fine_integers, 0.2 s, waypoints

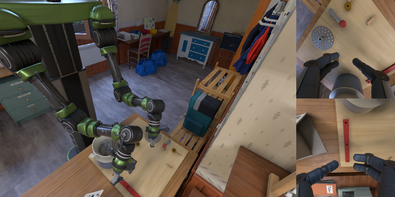R 637 -146 955, 9 1 -100, -7 100 0, 30, tips 0 -23 127, 12 24 129, -12 23 129. L 607 92 950, -8 8 -99, 64 -76 -11, 32, tips 0 26 145, 12 -24 146, -12 -24 146. Base. Camera 868 -329 1654, -47 63 -62, 77 64 7
63746,-14620,95541,-1024,30480,82,3007,0,-2335,12739,1151,2427,12933,-1152,2337,12937,60667,9210,94961,-28591,-10392,744,3210,0,2562,14535,1152,-2360,14640,-1152,-2355,14645,0,0,0

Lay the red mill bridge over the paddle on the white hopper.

64511,-13909,88757,-406,31345,39,3280,0,-2617,12919,1151,2540,13033,-1152,2537,13037,66148,15009,93237,-28542,-11155,537,3226,0,2517,14534,1152,-2378,14579,-1152,-2390,14654,10,-6,0
